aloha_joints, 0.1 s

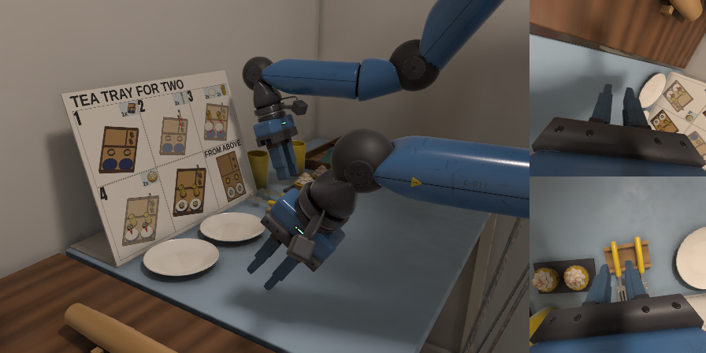R joints 0 27 64 6 -110 17, 523 -192 80, -33 9 -94, 26 97 0, 26. L joints 2 -19 112 7 -59 -102, 440 204 68, 56 -9 -82, 81 -12 57, 22. Torso joints 742. Base. Camera 256 747 411, 31 -89 -33, -95 -32 0
[0.031, -0.337, 1.960, 0.120, -1.027, -1.783, 0.23, -0.008, 0.473, 1.121, 0.097, -1.927, 0.292, 0.28, 0.742, 0.000, 0.000, 0.000]

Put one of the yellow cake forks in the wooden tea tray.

[0.030, -0.335, 1.958, 0.119, -1.028, -1.782, 0.23, 0.009, 0.561, 0.876, 0.125, -1.875, 0.285, 0.28, 0.742, 0.000, 0.000, 0.000]
